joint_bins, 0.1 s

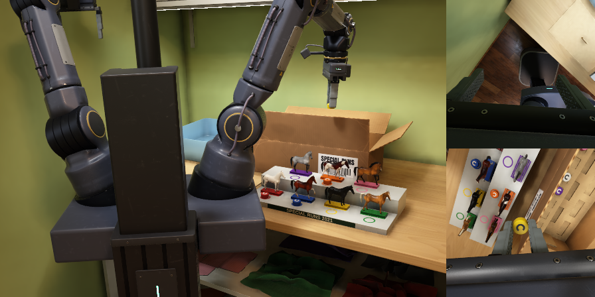R joints 104 4 67 95 -18 73 -119, 307 -490 284, 1 5 -100, 100 -7 0, 23. L joints -12 19 1 50 -22 113 5, 457 264 504, 0 0 -100, 0 -100 0, 110. Torso joints 565. Base. Camera -997 -123 565, 95 -3 -30, -4 -100 -4

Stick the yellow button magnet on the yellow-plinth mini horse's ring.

134 114 117 139 144 118 138 46 128 128 128 128 128 128 128 255 128 128 128 128
